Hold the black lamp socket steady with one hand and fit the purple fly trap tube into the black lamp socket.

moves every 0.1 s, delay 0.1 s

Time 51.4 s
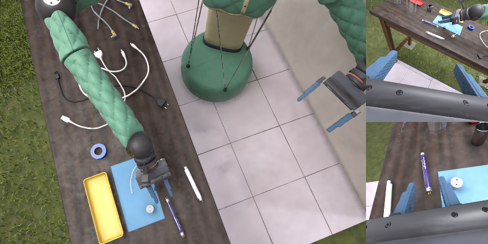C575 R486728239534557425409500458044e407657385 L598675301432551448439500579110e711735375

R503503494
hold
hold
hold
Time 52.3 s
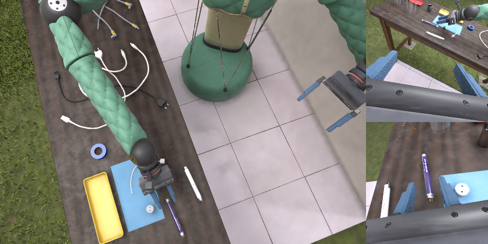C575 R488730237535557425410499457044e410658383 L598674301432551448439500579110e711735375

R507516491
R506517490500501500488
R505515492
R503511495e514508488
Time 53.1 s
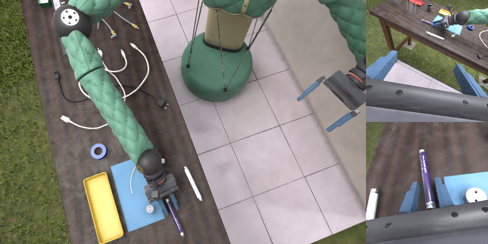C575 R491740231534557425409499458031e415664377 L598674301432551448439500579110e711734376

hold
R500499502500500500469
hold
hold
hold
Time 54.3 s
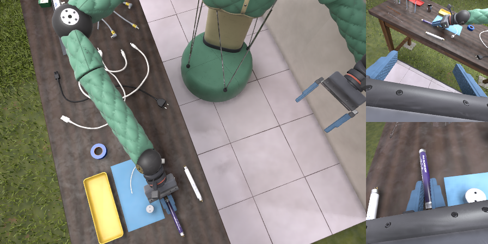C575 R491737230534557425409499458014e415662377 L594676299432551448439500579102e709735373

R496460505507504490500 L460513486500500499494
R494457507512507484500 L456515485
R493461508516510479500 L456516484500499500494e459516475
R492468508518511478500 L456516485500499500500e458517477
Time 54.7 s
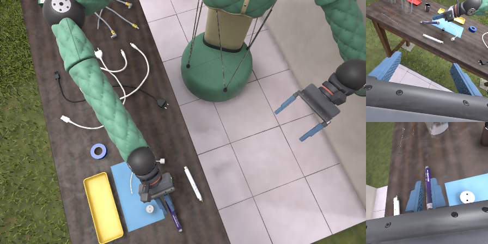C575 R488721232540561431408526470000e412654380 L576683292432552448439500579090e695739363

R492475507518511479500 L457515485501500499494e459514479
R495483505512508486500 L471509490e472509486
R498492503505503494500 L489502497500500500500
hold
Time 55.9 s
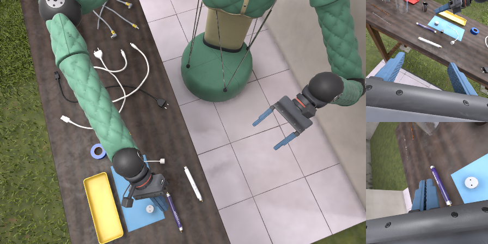C575 R487714234546563438413548485006e410655383 L564687288433553448439500579084e684743357

R500506506494497507500
R501509509492496510522
R501511510490496512500
R501511510490496512512
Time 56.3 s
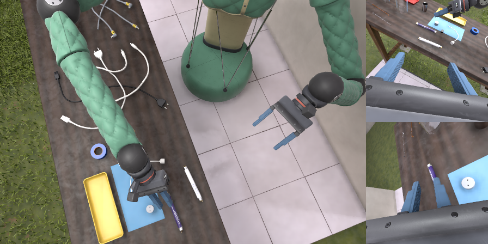C575 R487719237540562433409533476026e409651384 L564687288433553448439500579084e684743357

R501513510491495512500
R501513509491495512506
R501514510491496512500
R501514510491496512500
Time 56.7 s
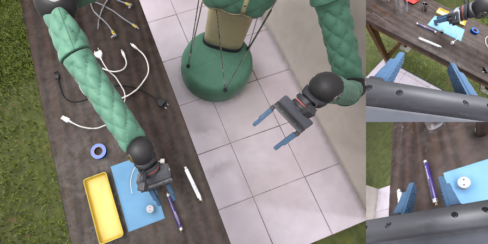C575 R487725240534559427407513467044e408650384 L564688288433553448439500579084e684743357

R501512509492496509500e499519499
R500508506494497506500e501513498
R501503504497499503500e504508495
Re504505496
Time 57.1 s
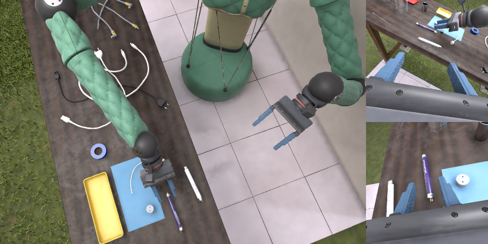C575 R488729242531557424407500462044e406656386 L564687288433553448439500579084e684743357

hold
hold
hold
hold
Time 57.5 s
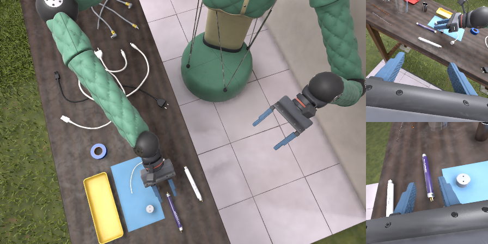C575 R488729242531556423407500463044e406656386 L564687288433553448439500579084e684743357

hold
R500498503
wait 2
R500500501
R501503498
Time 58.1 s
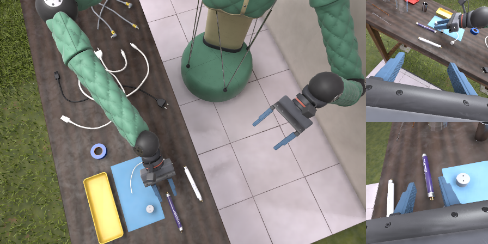C575 R488729243531556424407500463044e406656386 L564687288433553448439500579084e684743357

R503508495500500500494
R505514491
R506518488500500500487
R505517489
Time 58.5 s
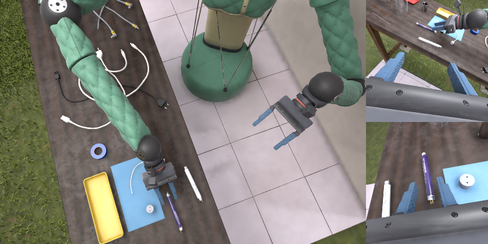C575 R490735238531557424407500462031e410660382 L564688288433553448439500579084e684743357

R504513492e516508485
R501509496
R501504498
hold
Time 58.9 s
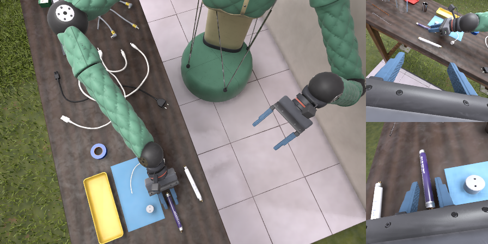C575 R491740235531557424407500462031e413663380 L564687288433553448439500579084e684743357

hold
R500499502500500500469
hold
hold
hold
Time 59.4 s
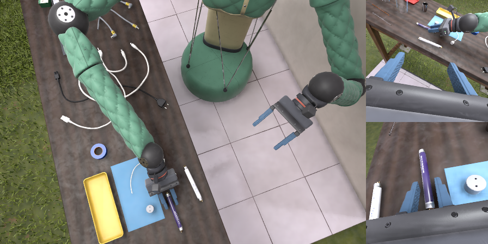C575 R491740235531557424407500462015e413663379 L564687288433553448439500579084e684743357

hold
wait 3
R500492502 L493501499
R500483502500500499500 L486503496500501500495
R497469503503503495500e504475497 L478506493
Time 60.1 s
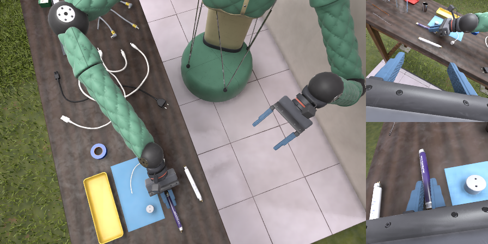C575 R491738235531557424407500462014e412661380 L563688287433553448439500579084e682744356

R495461505506506490500e503466499 L474508490500501500492
R493459506510510484500e501467502 L471509490500502499500
R493464507513513480500e500479502 L472509490500502499497
R492470507515515478500e499489502 L471510489
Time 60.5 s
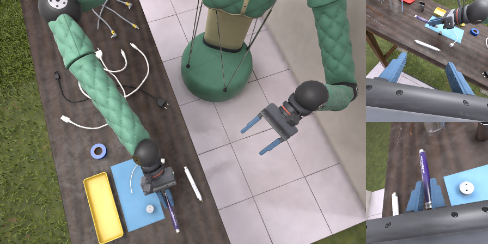C575 R488723236533559426406520474014e410648383 L552692283432553450441500581073e673745352

R492475508516516478500 L471510489500501500497
R492478507516517478500 L471510489500502500500
R493481507515516479500 L472510490500502500496
R492483507516517479500 L472510490
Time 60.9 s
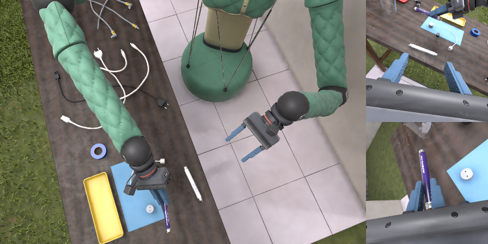C575 R485713239536564432415553505014e407645386 L539697277431554452443500582066e662747348

R492484507516517480500 L472511490500501499496
R492485506516518481500 L472511490
R492486506517518481500 L473511489500502500497
R492488506517518482500 L473511489
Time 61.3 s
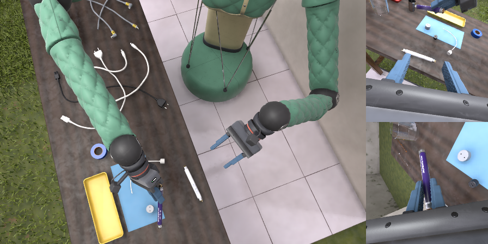C575 R481707241539568438440570539014e406644388 L527703273430555453444500583059e653748346

R492488506517519483500e504496497 L473511489500501500496
R493488506517520483500 L473511490500502500500
R493488506517520483500 L473512490500502500496
R492491506517520484500 L474512490
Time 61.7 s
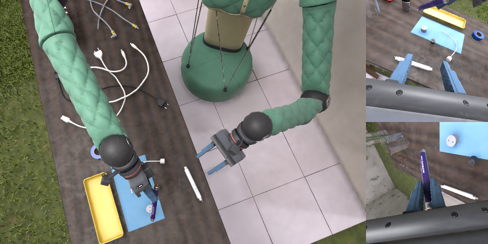C575 R478703243541572444475567570014e405640389 L515709268429555456447500585051e643749343

R492490506517520485500 L474512489500501500496
R492491506518521486500 L474513489
R492492506517521486500 L475513490500501500497e474502498
R493492506517522486500 L474514491500502499500e473501498
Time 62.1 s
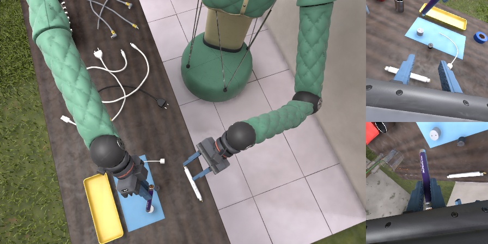C575 R474700245542576451513549586014e406635390 L503715263429555457448500585044e634749342

R492494506518522487500 L474514490
R492494505518522488500 L475513489500501500500
R492496505518522489500 L475514490500502500500
R493498505516521490500 L476514490
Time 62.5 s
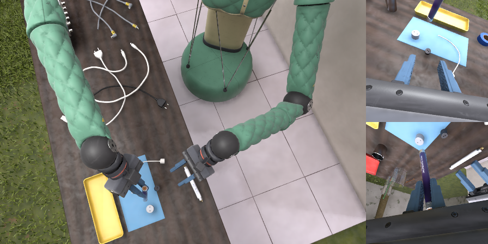C575 R470698247542580457549519585014e407630390 L492721258428556459450500587044e624748341

R495500504513517492500 L478514491
R497503503508511495500 L485510494500501500500
R500507501 L490506497
R501505500 L497501499
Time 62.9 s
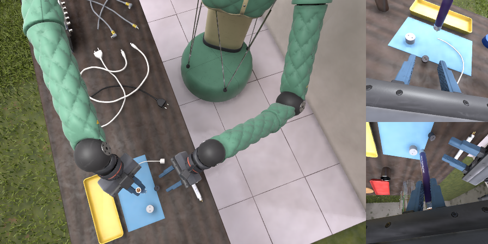C575 R467699249542582461567500574014e408629390 L483727254427556460452500588044e618748340

R501501501500500500500 L500499500
R501498501
hold
hold
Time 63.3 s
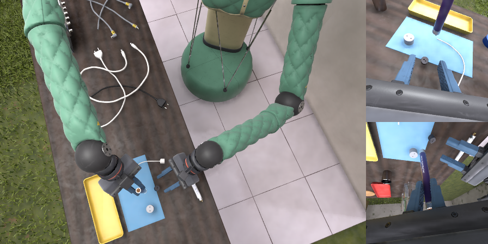C575 R467701248542582462568500574014e408630390 L482728254427556460452500588044e618748340

R501498501
R502497501
R502497500 L502497501
R502497500
hold
L501498501
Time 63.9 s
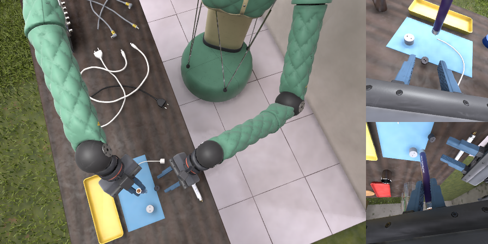C575 R468700248542582462568500574014e408629389 L483727254427556460452500588044e618748340

hold
R502499501 L500500500
R503500502 L498504498
R505503503 L494510497500500500495
R507506504 L490515495
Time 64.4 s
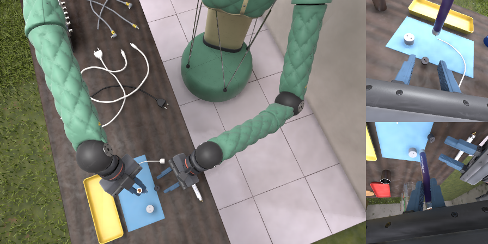C575 R468701249542582461568500574014e408630389 L481730253427556460452500588044e617748341

R509509504500499500500 L489518494500500500490
R510511505 L491516495
R510511505500499500500 L493512496
R509510505 L496507498
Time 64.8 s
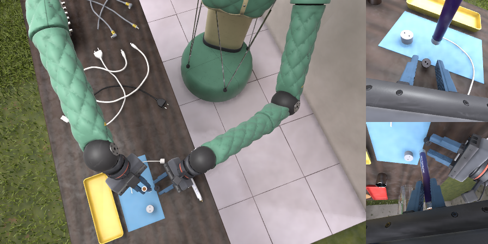C575 R472706250543582462567500574014e408631389 L477737251428556461452500588034e614749342

R508508505500499500500 L498503500
R507506504 L500500501
R505503502
R503501501
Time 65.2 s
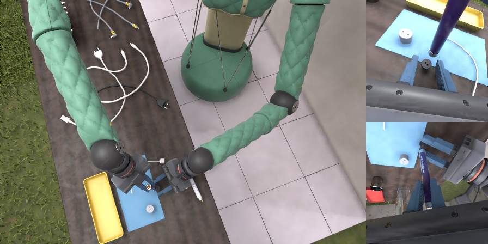C575 R474710251543582462566500575014e408632388 L476738250428556460452500588034e613749342

hold
L501498501500500500481
hold
hold
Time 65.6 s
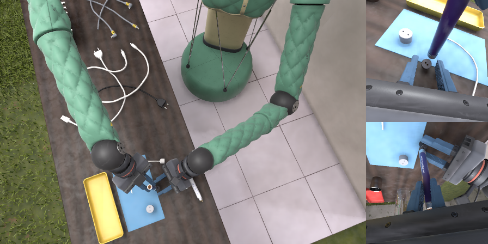C575 R474710251543582462566500575014e408632388 L476738250428556460452500588019e613749342

R501498501
L502498501
L504498501
L506498502500500501496
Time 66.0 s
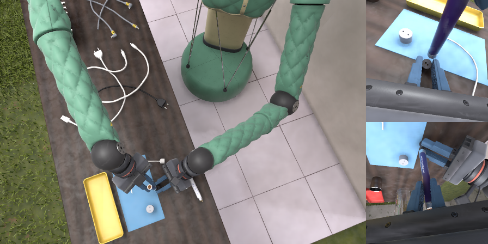C575 R474710251543582462566500575014e408632388 L476738251428556460452500588018e613749342

L507499503
L506499503500500500510
L504499502500500500509
hold
